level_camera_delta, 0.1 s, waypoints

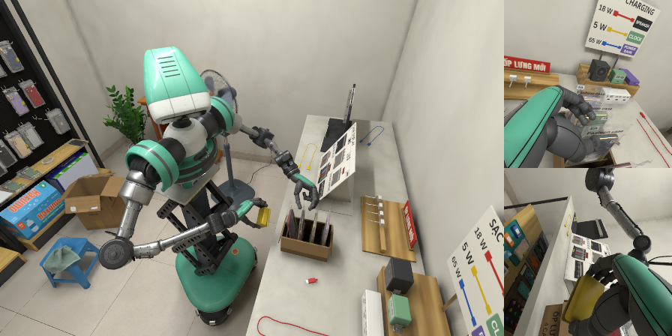R -5 849 716, 76 64 6, 23 -35 91, 71, tips 15 3 124, 21 89 125, 4 90 125, -12 90 121, -27 85 109. L 173 765 687, -15 57 -80, -97 5 22, 23, tips 15 -28 124, 24 -66 125, 6 -66 125, -10 -40 66, -22 -39 60. Base. Camera 1828, -3 63 77, 100 5 0

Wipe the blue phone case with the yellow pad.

R500500500500500500485t500515500i500491500m500495501r500497500 L500505500500500500497t500498500i500503500m500502500r500499499l500500500 B500500499
